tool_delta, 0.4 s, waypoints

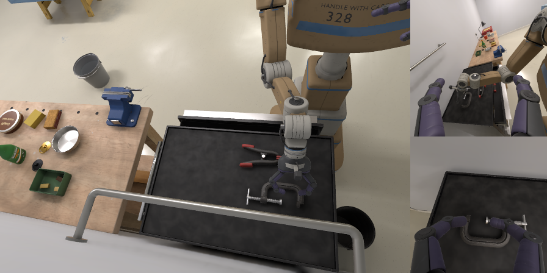R 117 822 160, -7 76 -64, -99 1 12, 38, tips 0 -28 130, 0 27 131. L 346 477 478, -95 29 -10, 1 36 93, 126, tips 0 75 146, 0 -74 147. Camera 1029, -18 89 42, 98 20 0

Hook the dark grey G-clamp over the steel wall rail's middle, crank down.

R469462505505496492501t500500500i500500500 L500500500
